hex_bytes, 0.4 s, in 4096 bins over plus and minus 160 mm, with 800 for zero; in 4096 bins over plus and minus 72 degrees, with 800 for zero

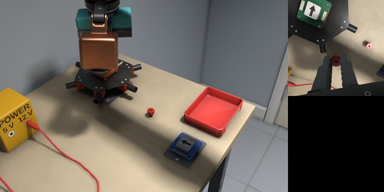R -89 387 592, 0 100 1, 100 0 4, 16. Camera 1329, -2 64 77, 100 2 0

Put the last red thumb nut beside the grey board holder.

3AE9CD8C07FC809AA6FFF
